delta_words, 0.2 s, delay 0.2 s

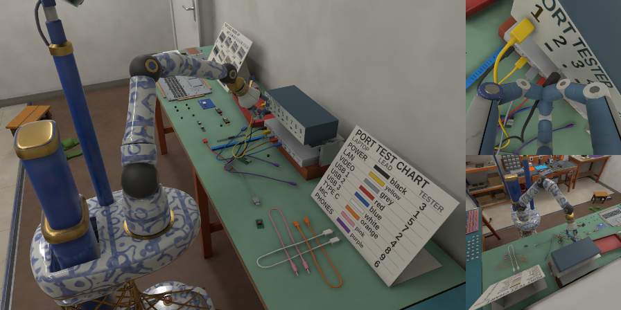R 102 745 1355, 55 80 23, 59 -18 -79, 0, tips 0 -7 134, 6 4 131, -6 7 134. Base. Camera 1722, -2 57 82, 100 3 0

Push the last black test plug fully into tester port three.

R right 8 tipaway 0 open 7t500515488i485491486m519485480 B500500500
